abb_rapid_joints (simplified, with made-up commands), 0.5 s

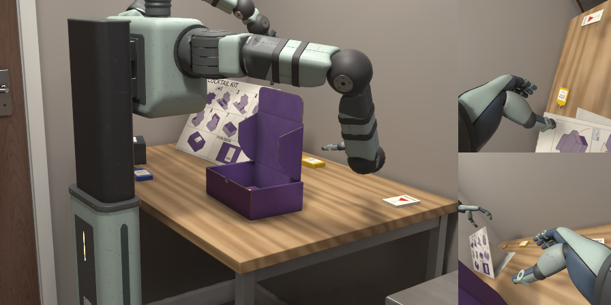R joints 92 64 24 94 -53 -28 -14, 456 -230 933, -7 98 -17, 100 7 -1, 75, tips 13 -4 104, 17 83 105, 3 83 105, -11 83 102. L joints 138 17 30 96 22 -10 -42, 589 128 1050, 5 14 -99, -86 51 3, 67, tips 13 1 104, 18 -79 106, 3 -79 105, -11 -80 102. Torso joints 758. Base. Camera -688 -1284 1307, 58 78 -25, 80 -60 1
T_ROB_R: MoveAbsJ [91.9,64.2,24.4,94.3,-53.0,-28.1,-13.8], v10, fine, tool0;
T_ROB_R: g_MoveTo 74.6;
T_ROB_R: Set_thumb [12.6,-4.4,104.2];
T_ROB_R: Set_index [17.4,83.0,105.3];
T_ROB_R: Set_middle [3.2,82.6,105.2];
T_ROB_R: Set_ring [-10.5,83.0,102.2];
T_ROB_L: MoveAbsJ [137.7,16.5,30.4,96.4,22.5,-9.6,-41.9], v10, fine, tool0;
T_ROB_L: g_MoveTo 67.4;
T_ROB_L: Set_thumb [12.8,1.1,104.1];
T_ROB_L: Set_index [17.9,-79.0,105.6];
T_ROB_L: Set_middle [3.1,-78.7,105.4];
T_ROB_L: Set_ring [-10.8,-79.9,101.9];
Set_torso [758.2];
Set_base [0.0,0.0,0.0];

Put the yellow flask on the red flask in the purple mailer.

T_ROB_R: MoveAbsJ [92.2,64.5,24.0,94.8,-52.9,-28.1,-14.2], v150, fine, tool0;
T_ROB_R: g_MoveTo 75.1;
T_ROB_R: Set_thumb [12.5,-4.4,104.2];
T_ROB_R: Set_index [17.4,83.1,104.9];
T_ROB_R: Set_middle [3.2,82.8,105.2];
T_ROB_R: Set_ring [-10.5,83.2,102.2];
T_ROB_L: MoveAbsJ [138.2,16.7,30.5,97.1,22.6,-9.3,-41.8], v150, fine, tool0;
T_ROB_L: Set_thumb [12.8,1.6,104.2];
T_ROB_L: Set_index [17.9,-79.5,105.4];
T_ROB_L: Set_middle [3.1,-78.9,105.4];
T_ROB_L: Set_ring [-10.7,-80.2,102.7];
Set_base [61.6,4.2,0.7];
